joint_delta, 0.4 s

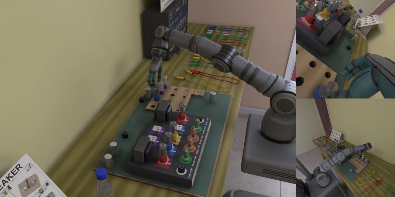R joints 6 60 -36 36 67 100 -104, 587 -64 117, 0 0 -100, 17 98 0, 34, tips 13 16 104, 18 63 105, 3 63 105. Torso joints 460. Base. Camera 194 988 781, 32 -77 -55, -94 -35 -5

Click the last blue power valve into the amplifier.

R486501502554494468462493t500504500i500495500m500495500 B500500500
